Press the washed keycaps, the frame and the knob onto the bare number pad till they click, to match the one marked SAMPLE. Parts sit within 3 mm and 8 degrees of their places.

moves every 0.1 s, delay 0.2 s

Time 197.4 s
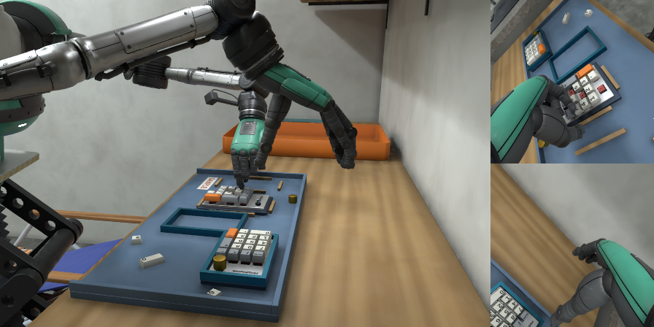C516 R520539394500600500600500505096t515488623i521606624m504606625r487607622l472604602e431511341 L498571476503599511518489598013t515475624i515435624m506457574r490460566l478461560e436515541

L493491492500498500500t500502501i500498501m500500501r500500501l501500500
L483493481499496500500i499493502r500500502
L474495470498494500500t499508502
L467497463498493500500l500500501
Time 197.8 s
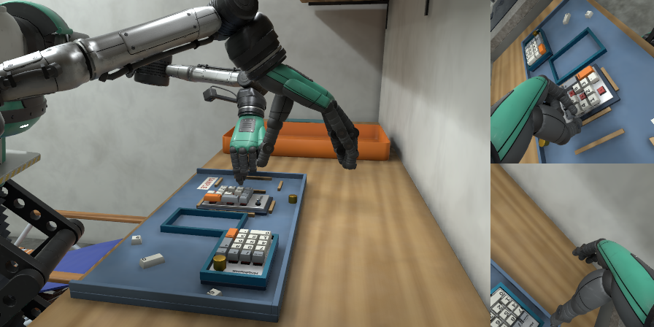C516 R520539395500600500600500506096t515488623i521606624m504606625r487607622l472604602e431511341 L497569475503599512516488598001t516465623i516441624m506457572r490460564l479461558e436513542

R500500500 L465499460497492500500
L464500459497492501500e501499499
L463501459497492501500
L464502459497492500500
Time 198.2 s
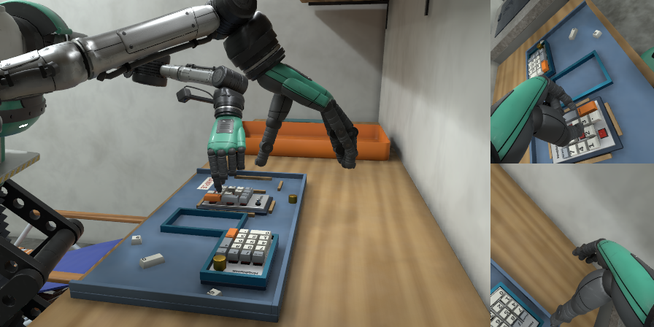C516 R520539394500600500600500506096t515488623i521606624m504606625r487607622l472604602e431511341 L485568460502600510506490599012t515473625i515433626m506457575r490460566l479461560e435514544

L464503459497492500500
L463504459497492500500
L463505459497492500500
L466506462497492500500
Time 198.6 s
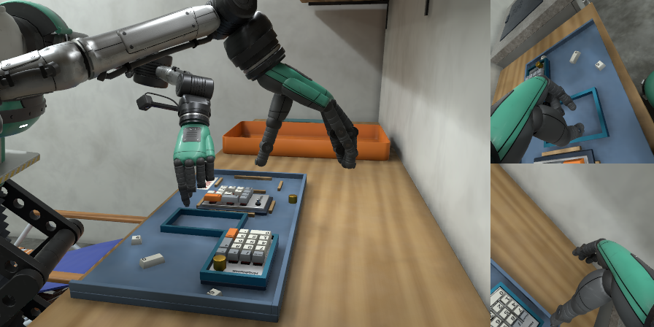C516 R520539395500600500600500506096t515488623i521606624m504606625r487607622l472604602e431511341 L470570443501600506494494600013t515473625i515433626m506457575r490460566l479461560e437515541

L470506466497493500500e507506479
L477507474498495500500
L485507484499497499500
L492506492499498500500
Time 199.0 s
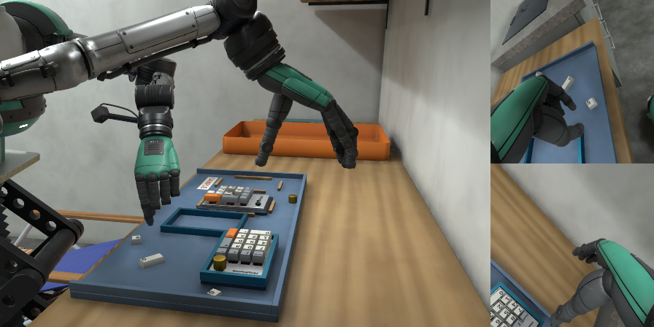C516 R520539395500600500600500506096t515488623i521606624m504606625r487607622l472604602e431511341 L456572426501600502483498599013t515473625i515433626m506457575r490460566l479461560e440517532

L497502497499499500500
L500500500
hold
hold
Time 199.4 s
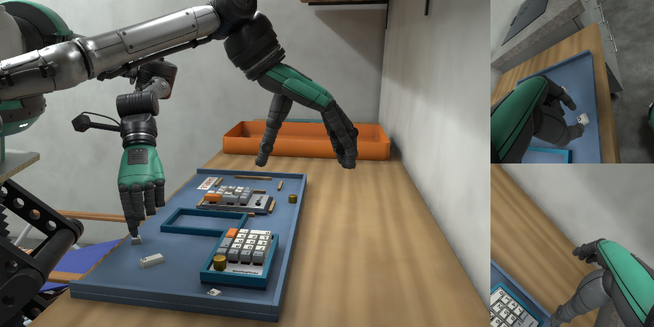C516 R520539395500600500600500506096t515488623i521606624m504606625r487607622l472604602e431511341 L452575421501600501480499598013t515473625i515433626m506457575r490460566l479461560e441520529

L500503500
L500507501
L499509501
L500509500t500498500i500501500
